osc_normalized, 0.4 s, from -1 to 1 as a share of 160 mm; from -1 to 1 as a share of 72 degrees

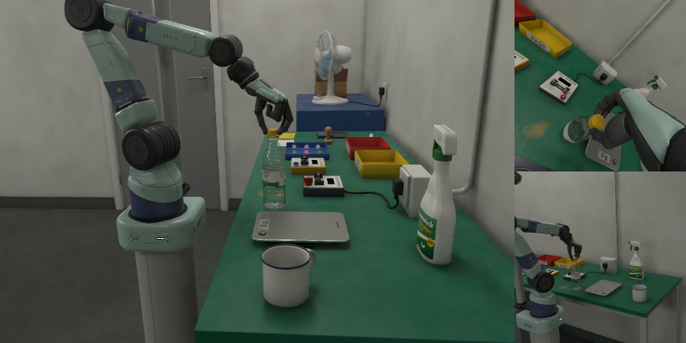R 0 329 217, 0 1 -100, 2 100 1, 23, tips 15 27 124, 24 65 125, 7 66 124, -10 43 56, -22 42 51. Camera 1115 395 435, -95 -10 -29, -9 100 -3

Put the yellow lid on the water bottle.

[0.000, 0.000, 0.000, 0.000, 0.000, 0.000, 0.16, -0.009, -0.139, 0.020, 0.008, 0.106, 0.013, 0.000, 0.107, 0.013, 0.001, -0.008, 0.014, -0.003, -0.006, 0.006]
